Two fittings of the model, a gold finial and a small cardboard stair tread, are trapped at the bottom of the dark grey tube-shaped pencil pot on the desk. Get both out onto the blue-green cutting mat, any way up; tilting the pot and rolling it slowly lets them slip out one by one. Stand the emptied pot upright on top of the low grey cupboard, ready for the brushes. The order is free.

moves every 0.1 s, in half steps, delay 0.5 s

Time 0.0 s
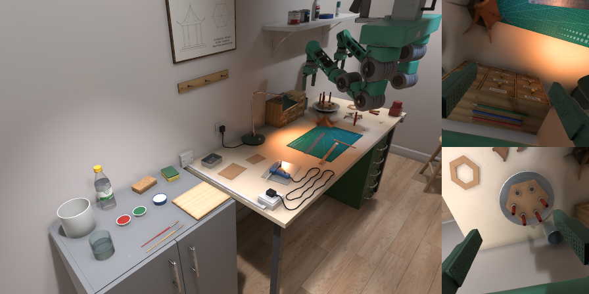C529 R713644782500600500429500430104e749617702 L639649711500600500429500430104e667615626

hold
R497502501500498500500 L501500496
R495504502503492499500 L502500490502500501500
R490506503506484500500 L504502478504500501500
R483510504511474500500 L507506464506498502500
R476518506513464499500 L511510447506498502500
R469522510518454498500 L512510434507498503500
R463524514522444500500 L512510421509496503500
R458526514524438498496 L511510412511494504500
R456528514526436499500 L507512407511494504500
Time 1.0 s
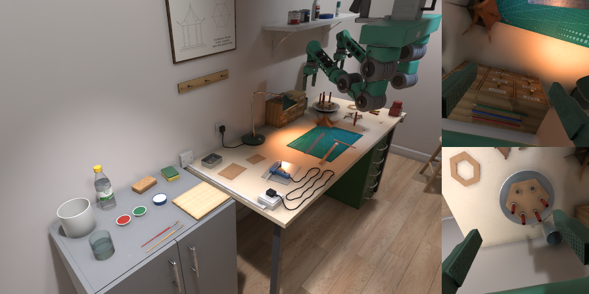C529 R712645783500600502433502426104e749618702 L640649709500600501429501430104e668616624

R453528512526434499500 L502512403511492504500
R452528514526434499500e505530474 L498514403509490503500
R452526514527434497500 L490512407509486503500
R452528514527434497500 L480510409507482503500
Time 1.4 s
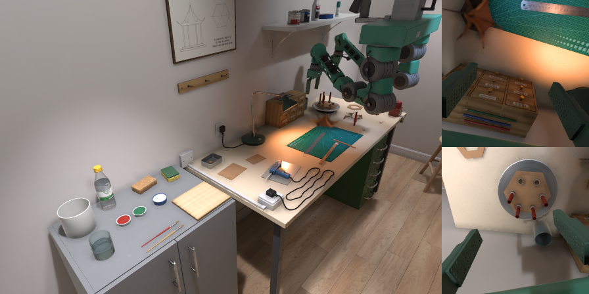C529 R706649785499599513459512410104e747626700 L642651697498600507430504429104e672626610

R451526512527436495497 L470508410507478505500
R453530512528438489500 L458508414505476504500
R455532511529440485500 L449508419503472503500
R456532514533444480500 L439506422501468503500
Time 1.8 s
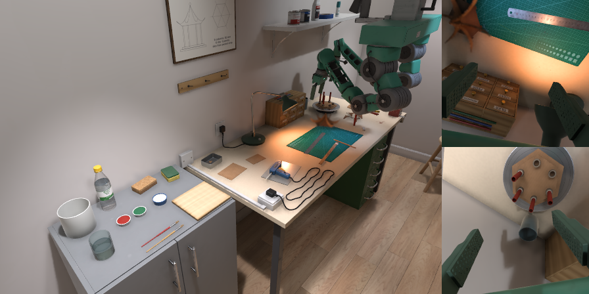C529 R697655787490595528503529404100e748633696 L643653678494599516434508425104e678636591

R458534514537446475496 L435506422501466503500
R459534512538450473500 L433504422499466502500
R459536512539452470500 L434504420500464500500
R458536514542452469500 L437502417500464500500
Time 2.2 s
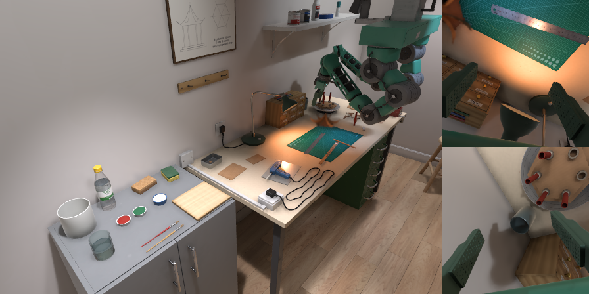C529 R687661790479590538545544422097e749639692 L638654660489597520445511417104e686642577

R458536514542452469496e503512482 L442500414499462502500
R456536514542450469500 L446502411499462502500
R457536512540452468500 L450502411499464502500
R457534512539454470500 L453502414497466501500
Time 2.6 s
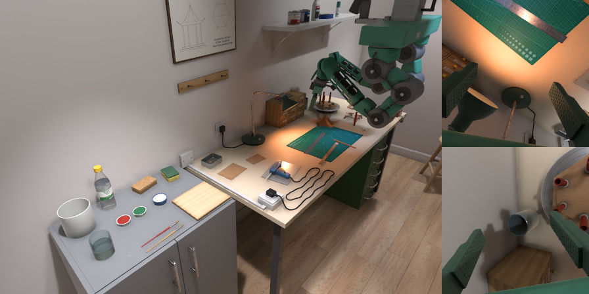C529 R679667793476583551577548458093e749643689 L625655644483597519465512407104e691644574

R459530508536458473497e502508494 L458498418498468499500e489518524
R466526506532464478500e502500494 L465498429498470499500e485518522
R472520507526470482500 L470500442499476502500e490510515
R479514505518478485500 L479500458499484502500
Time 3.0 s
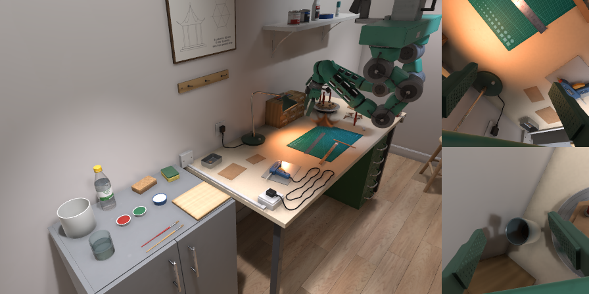C529 R670675795473572564594534501089e749646685 L613655627479597514490512401104e696644576

R486510503512486492500 L486502474500490500500
R493504502506492496500 L492500486498494499500
hold
R500500500
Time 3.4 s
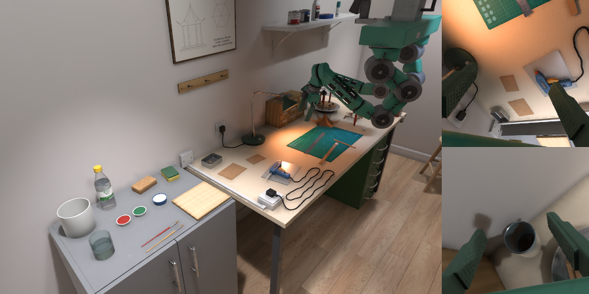C529 R662681797466561572593511535086e749647684 L605655610476597509512512402104e695647580

R500500500
hold
R500502500
R499508502
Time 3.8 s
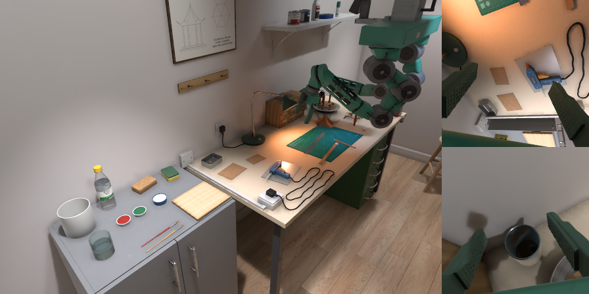C529 R658683798462556573589500546086e749648684 L602656604475597507521512403104e694647582

R498520506
R495538509
R494554511
R491568514502500501500
R490574515
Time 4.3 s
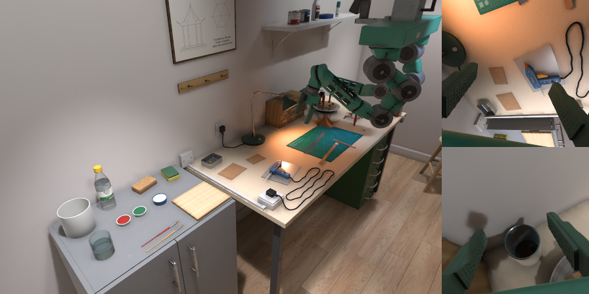C529 R658683798462556573589500546086e749648684 L602656604475597506521511403104e694647582

R491570514
R493558512
R497542509
R498526506
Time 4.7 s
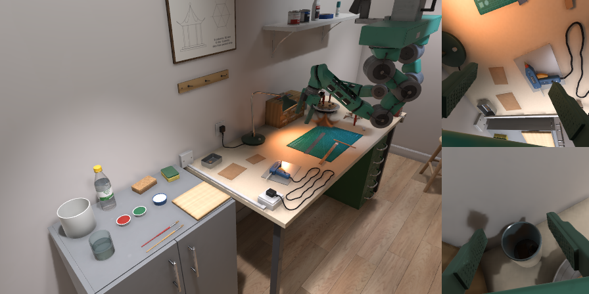C529 R657690800462556573589500546086e748649685 L602656604475597506521511403104e694647582

hold
R500506500
R500500500500500500477
hold
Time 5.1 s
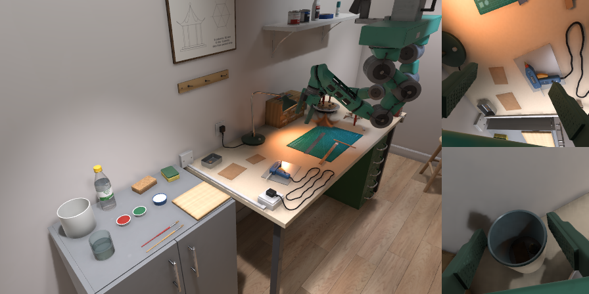C529 R655704802462556574589500546086e744651689 L602656604475597506521511403104e694647582

R500498500
hold
hold
hold
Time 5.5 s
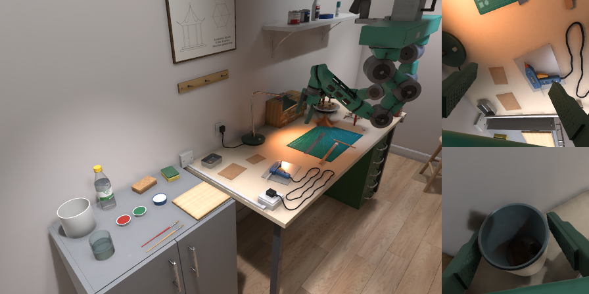C529 R655708803461555574589500546086e743651690 L602656604475597506521511403104e694647582

hold
hold
hold
hold
hold
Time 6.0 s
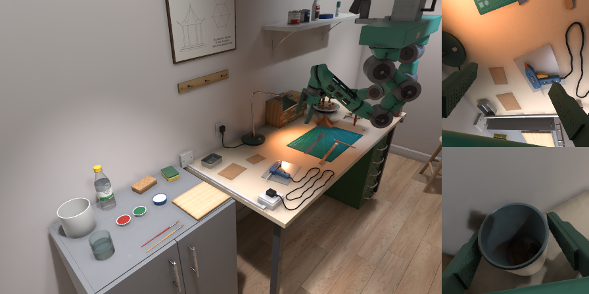C529 R655708803461555574589500546086e744651690 L602656604475597506521511403104e694647582

hold
hold
R500500500500500500494
hold
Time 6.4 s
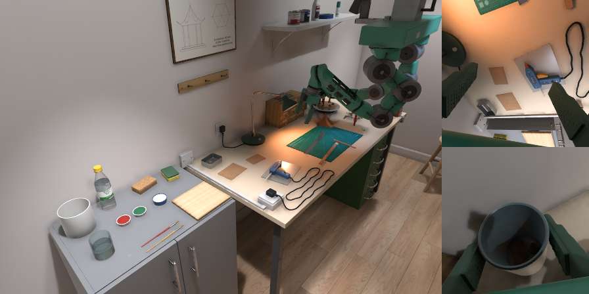C529 R655708803461555574589500546068e744651690 L602656604475597506521511403104e694647582

hold
hold
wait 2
R500494500
R500484500
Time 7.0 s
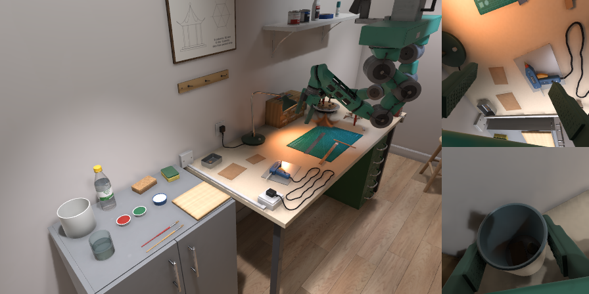C529 R655708803461555574589500546067e744651690 L602656604475597506521511403104e694647582

R500468500
R499454502
R500436500
R501422496
R503410491
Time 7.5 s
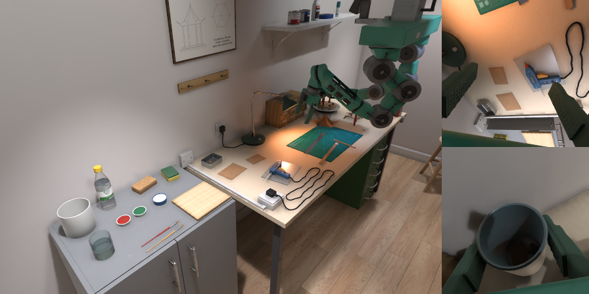C529 R655707803462556574589500546067e744651690 L602656604475597506521511403104e694647582

R506406483
R512404473500498500500
R515410461503496499500
R517424444506492496500
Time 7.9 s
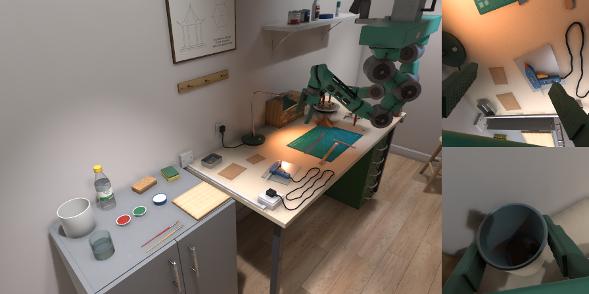C529 R656697803462556574589500546067e745650689 L602656604475597506521511403104e694647582

R515442431509486493500
R516462416512480490500
R514476405515476489500
R512494393520470486500
